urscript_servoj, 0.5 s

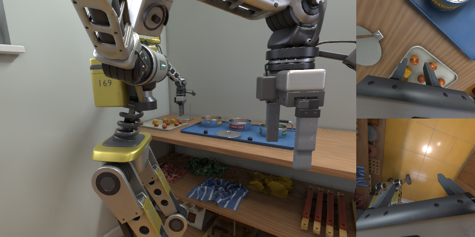R joints -16 116 8 107 112 -74 19, 376 -413 212, 0 0 -100, 0 -100 0, 110. L joints 39 122 -91 95 -61 46 -46, 116 633 75, 0 0 -100, -12 -99 0, 42. Torso joints 415. Base. Camera 239 -756 332, -10 97 -20, 99 10 -4
servoj([-0.2814, 2.0328, 0.1353, 1.8631, 1.9599, -1.2914, 0.3343]) # right
rq_move(0) # right
servoj([0.6868, 2.1297, -1.5796, 1.6586, -1.0578, 0.8045, -0.8015]) # left
rq_move(158) # left
set_torso([0.415])
set_base([0.000, 0.000, 0.0000])

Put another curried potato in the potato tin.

servoj([-0.2817, 2.0340, 0.1364, 1.8622, 1.9609, -1.2923, 0.3340]) # right
servoj([0.9385, 2.2169, -1.9059, 1.4823, -0.9628, 0.8300, -1.5038]) # left
set_base([0.000, 0.000, 0.0002])
